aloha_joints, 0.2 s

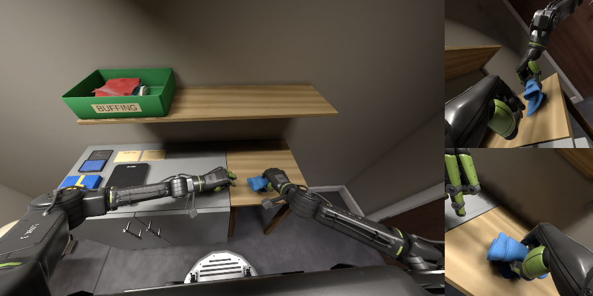R joints 4 59 -43 128 -7 -50 69, 405 -216 859, 31 9 -95, 94 10 31, 5, tips 15 31 124, 16 57 125, 7 45 63, -10 43 56, -22 42 51. L joints 53 34 -96 98 25 11 27, 394 -78 879, 16 -65 -74, -16 73 -67, 0, tips 21 -44 80, 18 -48 124, 6 -43 74, -10 -40 66, -22 -38 60. Torso joints 474. Base. Camera 101 -7 1441, 67 -5 -74, -8 -100 0
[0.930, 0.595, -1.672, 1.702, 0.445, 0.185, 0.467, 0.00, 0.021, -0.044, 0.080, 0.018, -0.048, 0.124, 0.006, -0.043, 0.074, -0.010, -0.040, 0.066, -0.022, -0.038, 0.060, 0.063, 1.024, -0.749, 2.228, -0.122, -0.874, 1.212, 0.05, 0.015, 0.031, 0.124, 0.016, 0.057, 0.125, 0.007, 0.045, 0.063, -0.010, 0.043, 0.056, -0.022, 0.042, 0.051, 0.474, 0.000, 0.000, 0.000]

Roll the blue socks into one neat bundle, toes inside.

[0.930, 0.596, -1.672, 1.703, 0.445, 0.185, 0.467, 0.00, 0.021, -0.045, 0.081, 0.018, -0.048, 0.125, 0.006, -0.044, 0.074, -0.010, -0.040, 0.066, -0.022, -0.038, 0.060, 0.135, 1.041, -0.753, 2.255, 0.005, -0.929, 1.160, 0.00, 0.016, 0.041, 0.121, 0.018, 0.047, 0.121, 0.006, 0.044, 0.063, -0.010, 0.043, 0.056, -0.022, 0.042, 0.051, 0.474, 0.000, 0.000, 0.000]
